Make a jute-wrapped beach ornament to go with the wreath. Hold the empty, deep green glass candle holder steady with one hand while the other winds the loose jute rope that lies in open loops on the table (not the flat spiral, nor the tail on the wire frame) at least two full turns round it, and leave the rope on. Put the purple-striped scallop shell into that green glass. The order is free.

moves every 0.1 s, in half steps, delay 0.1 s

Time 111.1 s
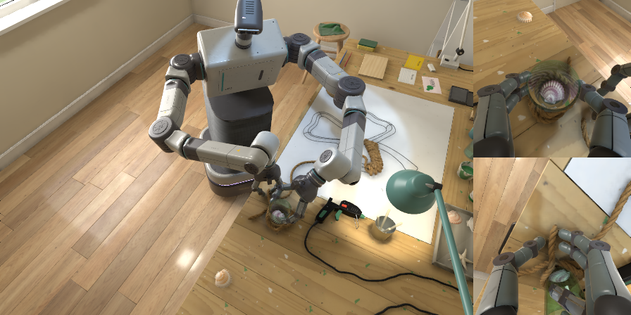C551 R521729395509599492599493515020t500481645i512518647m488518647e430690435 L528719371434568469457500590066t500543645i512461646m488460647e600683478

Rt500504500i500495500m500495500
Rt500504500i500495500m500495500
Rt500504500i500495500m500495500
Rt500504500i500495500m500495500
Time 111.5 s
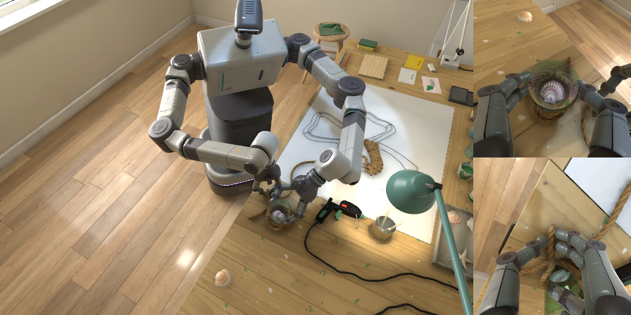C551 R521729395509599492599493515009t500486645i512512647m488512647e430690435 L528719371434568469457500590066t500543645i512461646m488460647e600683478

Rt500504500i500494500m500495500
Rt500505500i500494500m500494500
Rt500506499i500493499m500493499
Rt500502499i500492499m500492499
Rt500504498i500496498m500496498
Rt500509497i500493497m500494497
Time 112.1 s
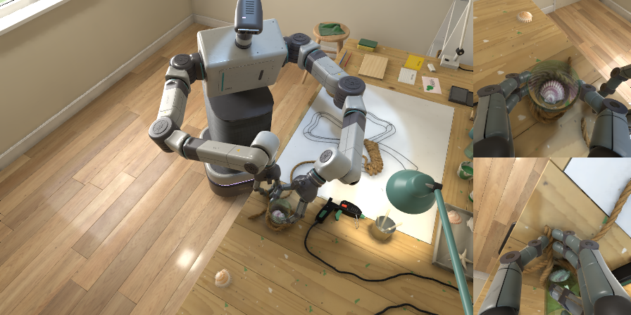C551 R521729395508599492599493515004t500486647i512507648m488507648e430690435 L528719371434568469457500590066t500543645i512461646m488460647e600683478

Rm500494497
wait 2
R506494507500506500500
R514488513499514502500
R521484518499518502500
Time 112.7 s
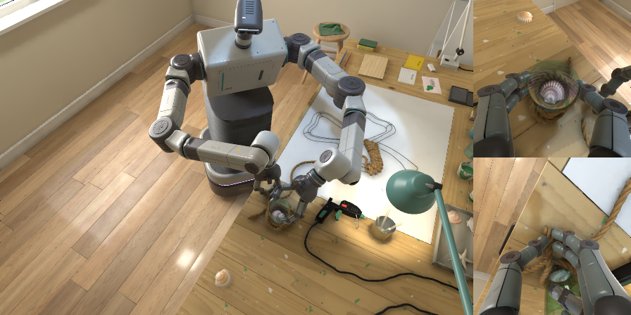C551 R522729396508599492599493511004t500487647i512508648m488508648e431689435 L528719371434568469457500590066t500543645i512461646m488460646e600683478

R523484518501520503500
R523490518501520503500
R522496514500520504500
R523502512500518504500
